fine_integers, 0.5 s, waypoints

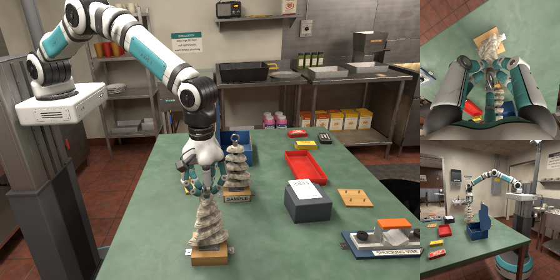R 613 -405 221, 0 0 -100, -18 98 0, 27, tips 0 -21 146, 21 -6 146, 13 17 146, -13 18 147, -20 -6 147. Base. Camera 654 -1022 633, -3 91 -41, 100 1 -5
61327,-40483,22137,-2875,31278,53,2708,0,-2147,14634,2063,-647,14626,1256,1725,14638,-1288,1760,14651,-2036,-638,14687,0,0,0

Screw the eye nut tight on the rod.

61296,-40298,22201,-1539,31391,78,1181,0,-1432,14640,1369,-463,14641,742,1032,14656,-773,1067,14669,-1055,-311,14618,15,-6,1
